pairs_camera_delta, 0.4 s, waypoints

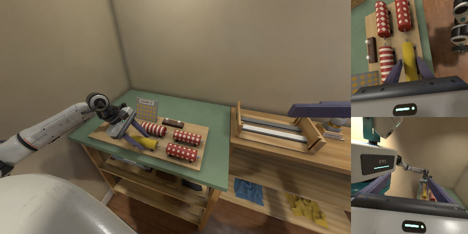R 208 36 179, -99 -1 13, 10 -68 73, 128. L -149 112 614, 46 64 62, -31 77 -56, 52. Camera 509, 0 -79 -62

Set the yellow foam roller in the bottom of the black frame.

L: position x=+1 y=+1 z=+1 rotation rx=+0.1 ry=+0.0 rz=+0.0 grip=-12
